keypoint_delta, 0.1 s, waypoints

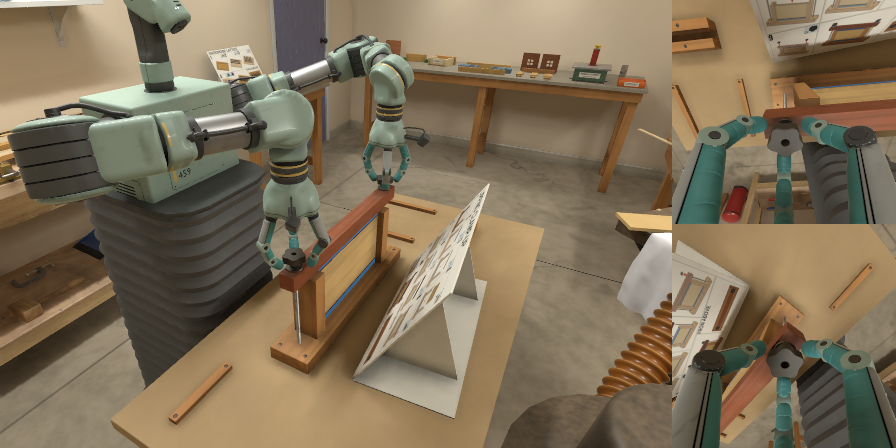R -72 411 603, 0 100 0, -92 0 39, 47, tips 0 -32 147, 27 16 146, -27 15 147. L 121 411 934, 0 100 0, -9 0 -100, 45, tips 0 31 146, 27 -15 147, -26 -15 146. Base. Camera 651, 0 50 87, 100 0 0

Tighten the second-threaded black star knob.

R500500499496500548502500453t500500500i500500500m500500500 L500500500552501512448501487t500501501i500500500m499499501 B500500500
